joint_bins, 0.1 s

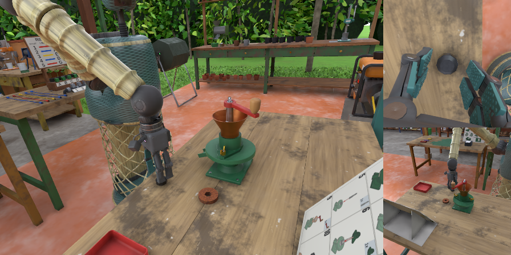R joints 141 36 12 104 -50 -49 -54, 726 -394 52, 1 0 -100, -98 20 -1, 56. Torso joints 505. Base. Camera 1207 -730 453, -63 66 -41, 74 66 -8

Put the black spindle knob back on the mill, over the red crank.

126 128 127 128 127 131 128 127 128 128 128 128
